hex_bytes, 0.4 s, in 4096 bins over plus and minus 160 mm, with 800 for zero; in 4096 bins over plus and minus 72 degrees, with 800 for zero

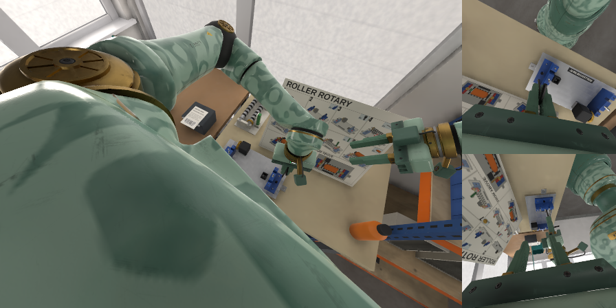R 326 375 204, -62 75 23, -35 0 -94, 41. L 185 519 211, 6 100 -3, -95 7 32, 4. Base. Head 50 62. Camera 663, 0 88 47, 100 0 0

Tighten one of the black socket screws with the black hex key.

800800800800800800A1B83981395C7B47FE806FFF800800800800800
